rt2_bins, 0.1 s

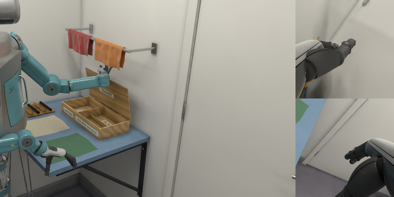R 316 -71 852, 16 5 -99, 94 31 17, 96, tips 15 -12 123, 21 106 124, 4 106 125. L 519 635 1103, 63 76 -16, 76 -64 -6, 35, tips 65 -85 92, 27 -133 108, 3 -136 118. Base. Camera 521 -1281 1675, 12 93 -36, 99 -9 9

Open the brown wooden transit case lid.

0 128 128 128 128 128 128 0 128 128 128 128 128 128 128 128 128 128 128 128 128 128 128 184 126 127 129 128 129 129 128 127 127 128 128 128
